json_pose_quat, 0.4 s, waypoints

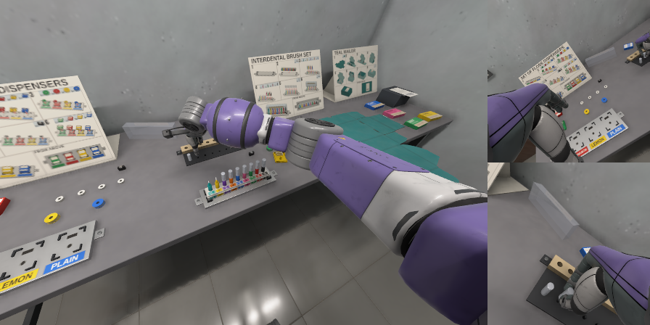R 689 -74 40, 0 0 -100, 100 0 0, 0, tips 15 37 124, 16 59 126, 7 43 70, -10 40 62. L 379 358 323, 0 0 -100, -100 0 0, 96, tips 15 12 123, 21 -106 124, 4 -106 125, -13 -107 122. Base. Head -25 45. Camera 185 -35 441, 64 -31 -70, -43 -90 0
{"right": {"position": [0.689, -0.074, 0.040], "rotation": [0.000, -0.708, -0.706, 0.000], "gripper": 0.000, "thumb": [0.015, 0.037, 0.124], "index": [0.016, 0.059, 0.126], "middle": [0.007, 0.043, 0.070], "ring": [-0.010, 0.040, 0.062]}, "left": {"position": [0.379, 0.358, 0.323], "rotation": [0.000, 0.707, -0.707, 0.000], "gripper": 0.096, "thumb": [0.015, 0.012, 0.123], "index": [0.021, -0.106, 0.124], "middle": [0.004, -0.106, 0.125], "ring": [-0.013, -0.107, 0.122]}, "base": [0.000, 0.000, 0.000], "head": [-0.445, 0.778]}

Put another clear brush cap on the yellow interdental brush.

{"right": {"position": [0.649, -0.078, 0.110], "rotation": [-0.004, -0.708, -0.706, -0.002], "thumb": [0.016, 0.045, 0.121], "index": [0.017, 0.048, 0.123], "middle": [0.007, 0.043, 0.065], "ring": [-0.010, 0.041, 0.057]}, "left": {"position": [0.379, 0.358, 0.322]}, "head": [-0.443, 0.777]}
